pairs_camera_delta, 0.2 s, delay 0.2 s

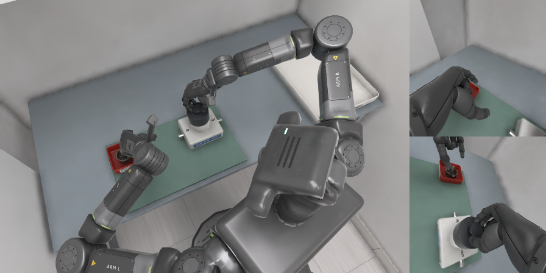R -27 -103 971, 10 51 86, -96 -17 21, 30, tips 15 25 124, 22 71 125, 4 70 125, -12 66 122, -28 68 109. L -215 -7 903, 14 -18 97, 98 18 -11, 47, tips 15 -4 125, 15 -89 126, 6 -44 74, -10 -40 66, -22 -39 60. Base. Camera 1825, 0 -48 -88

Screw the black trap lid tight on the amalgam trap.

R: position x=+6 y=+2 z=+0 rotation rx=+0.1 ry=-0.1 rz=+0.3 grip=-15 thumb thumb_x=+5 thumb_y=+38 thumb_z=-16 index index_x=-2 index_y=-25 index_z=-9 middle middle_x=+0 middle_y=-15 middle_z=-5 ring ring_x=+0 ring_y=-1 ring_z=+0 little little_x=+0 little_y=+0 little_z=+0 | L: position x=+0 y=+0 z=+0 grip=+1 thumb thumb_x=+0 thumb_y=+0 thumb_z=+0 index index_x=+0 index_y=+0 index_z=+0 middle middle_x=+0 middle_y=+0 middle_z=-1 ring ring_x=+0 ring_y=+0 ring_z=+0 little little_x=+0 little_y=+0 little_z=-1 | base forward=+0 left=+0 turn_left=+0.0
